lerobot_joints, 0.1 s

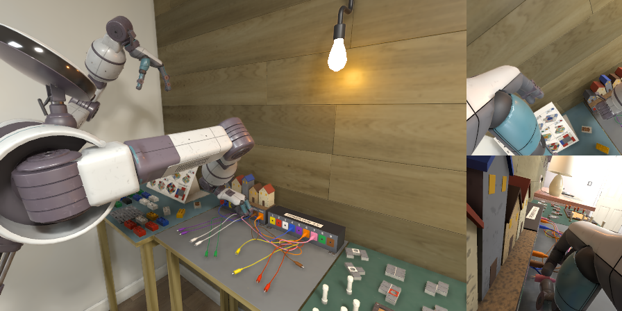R joints 122 6 -130 82 -103 103 -2, 782 -95 31, 32 -31 -90, -14 -95 28, 0, tips 22 42 133, 28 65 135, 8 56 79. L joints 139 54 -55 111 92 -115 55, 543 251 647, 0 0 -100, -100 0 0, 119, tips 21 14 152, 30 -130 154, 6 -130 154. Torso joints 462. Base. Camera -18 -770 570, 71 67 -22, 69 -73 -2
{"right_j1.pos": 121.8, "right_j2.pos": 6.1, "right_j3.pos": -129.9, "right_j4.pos": 81.8, "right_j5.pos": -103.1, "right_j6.pos": 103.0, "right_j7.pos": -2.3, "right_grip.pos": 0, "right_thumb_x.pos": 21.9, "right_thumb_y.pos": 41.5, "right_thumb_z.pos": 133.2, "right_index_x.pos": 27.8, "right_index_y.pos": 65.2, "right_index_z.pos": 135.1, "right_middle_x.pos": 8.5, "right_middle_y.pos": 55.6, "right_middle_z.pos": 78.7, "left_j1.pos": 139.5, "left_j2.pos": 53.7, "left_j3.pos": -55.4, "left_j4.pos": 110.7, "left_j5.pos": 91.6, "left_j6.pos": -115.3, "left_j7.pos": 55.2, "left_grip.pos": 100, "left_thumb_x.pos": 21.5, "left_thumb_y.pos": 13.7, "left_thumb_z.pos": 151.9, "left_index_x.pos": 29.9, "left_index_y.pos": -129.6, "left_index_z.pos": 153.6, "left_middle_x.pos": 5.8, "left_middle_y.pos": -130.1, "left_middle_z.pos": 154.5, "t1.pos": 462.3, "forward.pos": 0.0, "left.pos": 0.0, "turn_left.pos": 0.0}

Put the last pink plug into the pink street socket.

{"right_j1.pos": 121.5, "right_j2.pos": 5.8, "right_j3.pos": -129.8, "right_j4.pos": 80.8, "right_j5.pos": -102.9, "right_j6.pos": 103.2, "right_j7.pos": -1.9, "right_grip.pos": 0, "right_thumb_x.pos": 25.6, "right_thumb_y.pos": 57.6, "right_thumb_z.pos": 125.9, "right_index_x.pos": 30.7, "right_index_y.pos": 52.2, "right_index_z.pos": 127.0, "right_middle_x.pos": 8.5, "right_middle_y.pos": 54.9, "right_middle_z.pos": 79.3, "left_j1.pos": 139.5, "left_j2.pos": 53.7, "left_j3.pos": -55.4, "left_j4.pos": 110.7, "left_j5.pos": 91.6, "left_j6.pos": -115.3, "left_j7.pos": 55.2, "left_grip.pos": 100, "left_thumb_x.pos": 21.5, "left_thumb_y.pos": 13.7, "left_thumb_z.pos": 151.9, "left_index_x.pos": 29.9, "left_index_y.pos": -129.6, "left_index_z.pos": 153.6, "left_middle_x.pos": 5.8, "left_middle_y.pos": -130.1, "left_middle_z.pos": 154.5, "t1.pos": 462.3, "forward.pos": 0.1, "left.pos": 0.0, "turn_left.pos": 0.0}
